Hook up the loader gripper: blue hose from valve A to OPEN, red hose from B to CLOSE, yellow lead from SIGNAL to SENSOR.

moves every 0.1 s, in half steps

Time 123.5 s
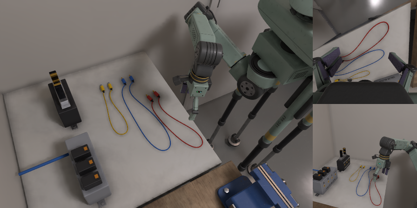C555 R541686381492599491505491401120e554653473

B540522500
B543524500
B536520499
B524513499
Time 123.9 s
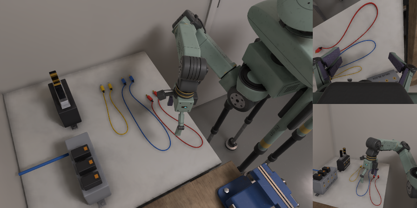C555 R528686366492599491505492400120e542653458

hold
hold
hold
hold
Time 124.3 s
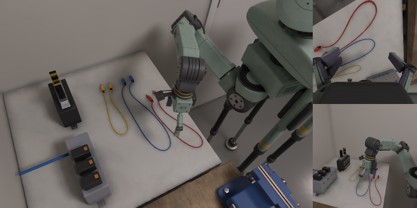C555 R527686366492599491505492400120e540653457

hold
hold
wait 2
R504502498497500497500
R511504494496500493500e504500504
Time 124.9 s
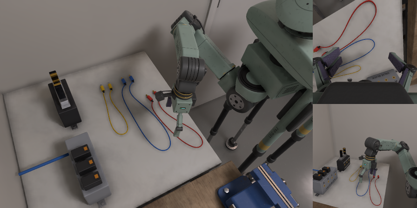C555 R528686365493599490505491401120e540653457

R518508490493502487500e507498507
R524510487490504482500e509502508
R531510482485504478500e510506512
R536506476482506475500e513506515
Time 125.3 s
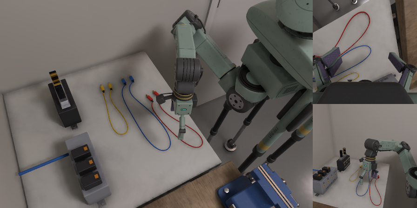C555 R533688362504598483501483401120e542654459

R540502472478508471500e516508518
R542498468475510465500e518510519
R543490463472514460500e520510522
R543480458468520456500e525510523
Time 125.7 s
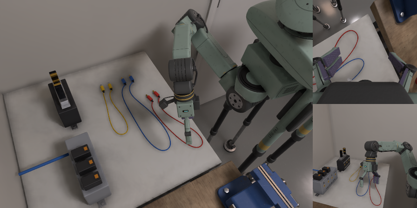C555 R541688356525590465488467406120e546655462

R538468454465524453500e528510526
R527456454462530450500e529514525
R511442453460536446500e532516527
R492432454457542443500e536520532
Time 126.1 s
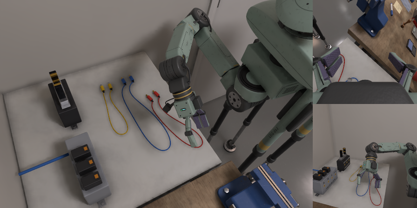C555 R547679346543564436454455424120e552657468

R468426458457548440500e538520530
R440420468457556435500e543518530
R410424484460560435500e545516528
R380432502460568432500e549520530
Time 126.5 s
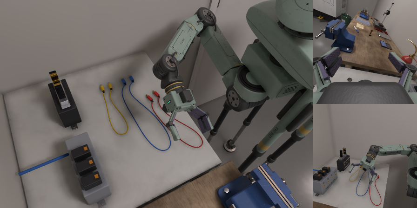C555 R536663339531523408413468462120e561659473

R355444525461574428500e552522530
R341458548462578423500e553524528
R345460568465576420500
R362452582462570420500
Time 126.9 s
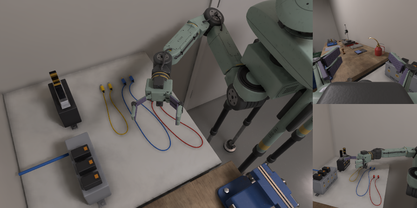C555 R505652347482493402403519517120e571663479

R391434589455562422500
R423422593450554428500
R446420595444548431500e532540516
R464432590441544431500e523530511
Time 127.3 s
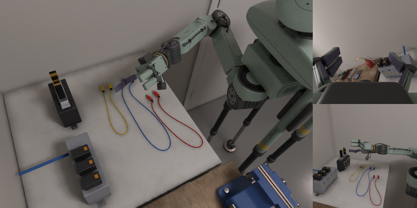C555 R487637367438484423441574532120e580668482

R481458570446538432500e511514505
R494488544457532432500e496498499
R497512527468528434500e486480492
R492524523480530437500e478464488
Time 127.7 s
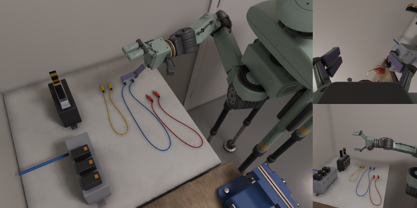C555 R484634378417500445491599512120e581667482

R488522530488532442500e471456481
R488516539493532446500e470456480
R496512543496532449500e468458478
R507510539499530452500e470458477
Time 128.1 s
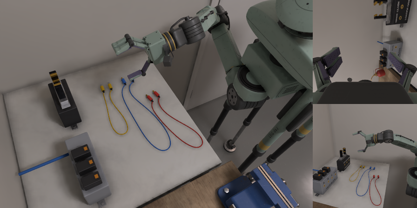C555 R482638385412531463533594502120e575658479

R519508535502528455500e472458477
R532506530503524456500e474458475
R539508526507520457500e477460475
R540518524513514457500e477466475
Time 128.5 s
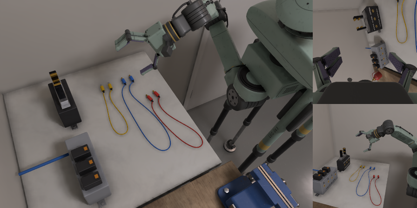C555 R488640392422559479561579495120e570651474

R536540526524504457500e474476478
R522566529536492457500
R507582531538482459500
R495582526533476468500e481504493
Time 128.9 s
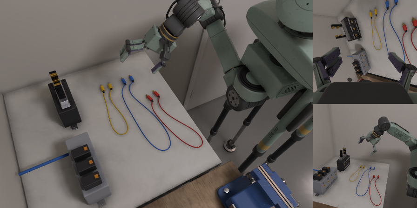C555 R493652398445583492582556513120e564648470

R495574523528476474500e487506496
R498564520522478477500e489506497
R499554516518480481500e490506499
R499546513515484484500e491504497
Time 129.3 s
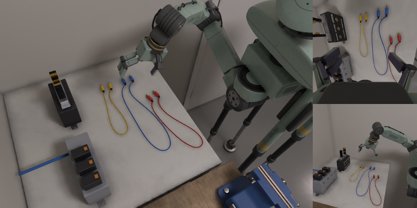C555 R493666402461592499586537535120e562649470

R500536511511486486500e494502497
R500526508507490490500
R500518506505494494500
R500510503503496497500
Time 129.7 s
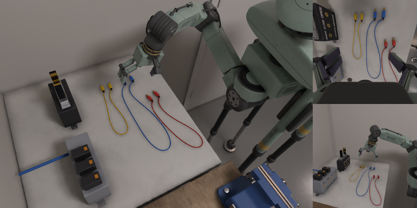C555 R493673404469595502585527544120e561650470

hold
hold
R492510520503500500460
R483524542504502501460
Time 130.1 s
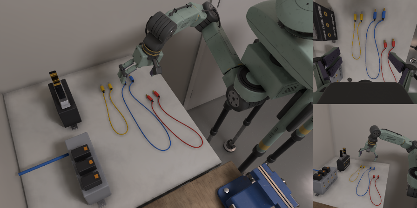C555 R492674405469595503585526545120e561651470

R472538564506502500460e519528521
R463546580506502500500e522532523
R457550589506502497500e519532521
R460552586505500494500
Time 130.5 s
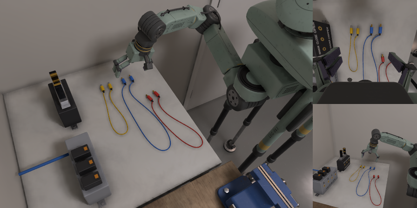C555 R485683421470595507586524545117e564658475

R467550573505500486460e497514503
R473544555504502479460e493480490
R484538532502502483460e493480490
R493536513501500493460e496502499
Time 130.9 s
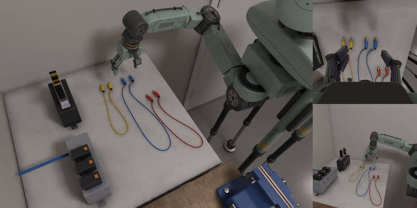C555 R479693434483598509589512545084e564658474

R499532501501500499461
R500522500
R500516500
R500510500
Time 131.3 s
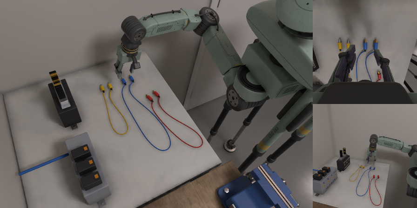C555 R479698434483598509589511545047e563660475

R500506500
hold
hold
hold
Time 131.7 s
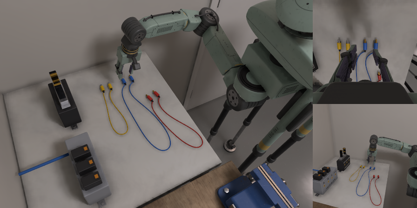C555 R479699434483598510589511545045e563660475

R496516496498500493492
R491534492497498483500
R488552492498498482500
R490556493498500484500e471518489
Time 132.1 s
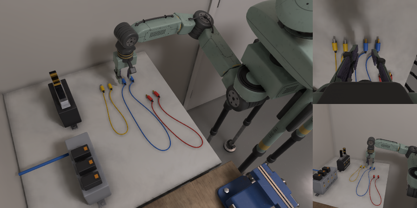C555 R477707433493599508589502546037e558663473

R494548495
R499536499500500497500
R500522500
R500514500
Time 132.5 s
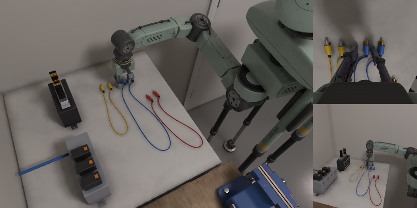C555 R477713432496600507589500545037e556666473

hold
hold
R501502499
R501500496500500500500
hold
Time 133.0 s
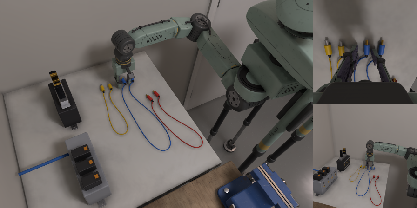C555 R477713432496600507589501545037e556667473

R501502499
hold
R500502500
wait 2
R500502500500500500463
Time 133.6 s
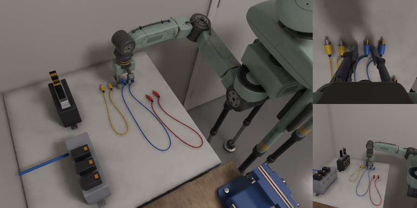C555 R477713432495600507589501545037e556667473

hold
hold
hold
hold
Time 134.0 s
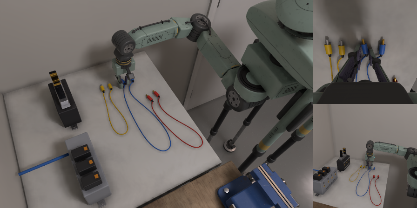C555 R477714432495600507589501545016e556667473

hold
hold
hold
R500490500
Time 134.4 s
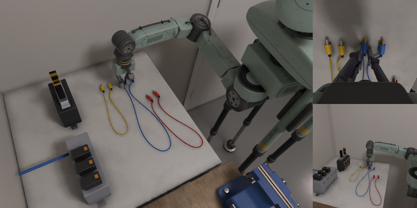C555 R477714432495600507589501545014e556667473

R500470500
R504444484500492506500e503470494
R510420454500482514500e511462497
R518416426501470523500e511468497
